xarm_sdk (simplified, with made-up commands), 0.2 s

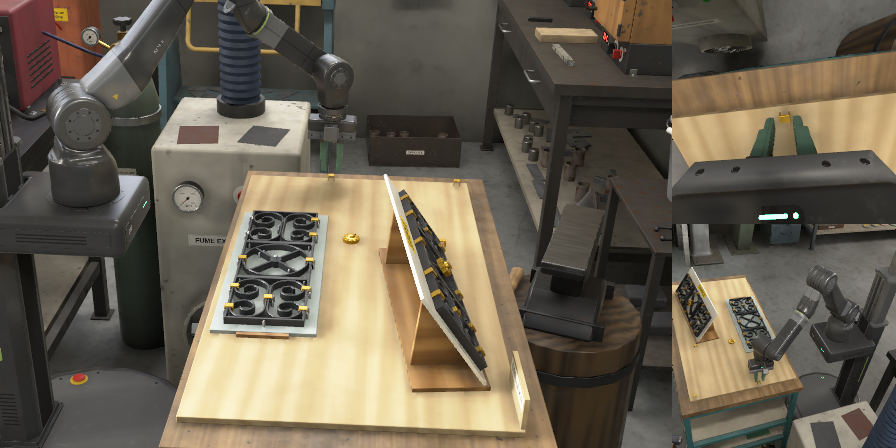R 589 203 50, 0 0 -100, 100 -3 0, 24. Base. Camera 664 -1749 858, -3 90 -44, 100 4 3
arm.set_servo_cartesian([589.5, 203.0, 50.3, -179.9, -0.2, 88.4])
arm.set_gripper_position(183)
base.move(0.0, 0.0, 0.0)

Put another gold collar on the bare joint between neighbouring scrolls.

arm.set_servo_cartesian([589.0, 203.2, 48.6, -180.0, -0.3, 88.4])
base.move(0.0, 0.1, 0.0)
